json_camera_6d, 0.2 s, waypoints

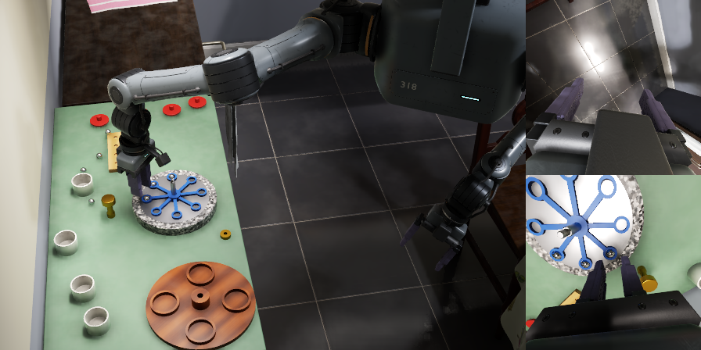R -296 27 1825, -1 74 68, -43 61 -66, 27. L 394 193 1865, -45 73 51, -81 -57 10, 94. Base. Camera 2193, 0 -74 -68
{"right": {"position": [-0.296, 0.027, 1.825], "rotation": [0.901, 0.300, -0.314, -0.434, 0.608, -0.665], "gripper": 0.027}, "left": {"position": [0.394, 0.193, 1.865], "rotation": [-0.364, 0.374, -0.853, -0.815, -0.572, 0.097], "gripper": 0.094}, "base": [0.000, 0.000, 0.000]}

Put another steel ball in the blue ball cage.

{"right": {"position": [-0.335, 0.010, 1.815], "rotation": [0.900, 0.318, -0.298, -0.434, 0.612, -0.661], "gripper": 0.027}, "left": {"position": [0.394, 0.193, 1.865], "rotation": [-0.364, 0.374, -0.853, -0.814, -0.572, 0.097], "gripper": 0.094}, "base": [0.000, 0.000, 0.000]}
